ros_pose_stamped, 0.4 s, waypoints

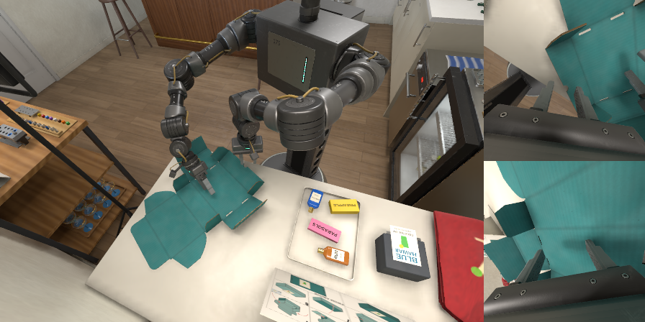R 607 23 41, 1 61 -79, -1 -79 -61, 79. L 425 80 123, 2 -1 -100, 79 -61 2, 40. Base. Camera 754 509 852, -34 -49 -80, -75 65 -8
right_pose: {position: {x: 0.6072, y: 0.0227, z: 0.0411}, orientation: {x: -0.946, y: 0.007, z: -0.004, w: 0.323}}
right_gripper: {position: 0.0790}
left_pose: {position: {x: 0.4254, y: 0.0799, z: 0.1226}, orientation: {x: 0.898, y: 0.440, z: 0.006, w: 0.008}}
left_gripper: {position: 0.0402}
base: {forward: 0.0000, left: 0.0000, turn_left: 0.000}

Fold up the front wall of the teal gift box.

right_pose: {position: {x: 0.6074, y: 0.0216, z: 0.0324}, orientation: {x: -0.946, y: 0.008, z: -0.002, w: 0.325}}
right_gripper: {position: 0.0802}
left_pose: {position: {x: 0.4214, y: 0.0526, z: 0.1124}, orientation: {x: 0.824, y: 0.562, z: 0.051, w: 0.051}}
